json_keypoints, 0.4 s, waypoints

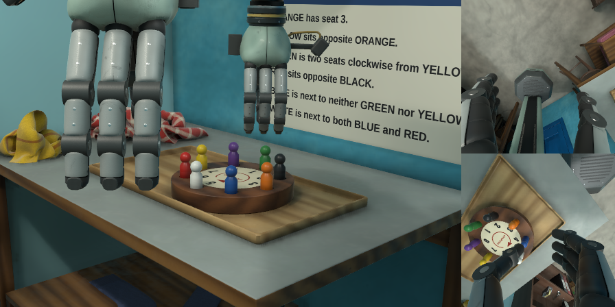R 359 -516 177, 1 0 -100, 0 100 0, 46, tips 0 -33 145, 23 31 147, 0 31 146, -23 31 147. L 484 -30 253, 0 0 -100, 0 -100 0, 126, tips 0 76 145, 23 -74 147, 0 -74 147, -23 -74 147. Camera 404 419 359, 1 -97 -25, -100 -1 1
{"right": {"points": [357.4, -515.2, 297.0, 358.7, -548.4, 177.2, 358.9, -482.8, 177.0], "thumb": [0.0, -32.7, 144.6], "index": [23.0, 30.6, 146.5], "middle": [0.0, 30.7, 146.5], "ring": [-23.0, 30.6, 146.5]}, "left": {"points": [484.6, -30.6, 373.1, 484.4, -103.4, 252.9, 484.4, 42.7, 253.2], "thumb": [0.0, 75.7, 144.9], "index": [23.0, -74.1, 146.5], "middle": [0.0, -74.1, 146.5], "ring": [-23.0, -74.1, 146.5]}}

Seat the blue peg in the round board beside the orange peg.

{"done": true}
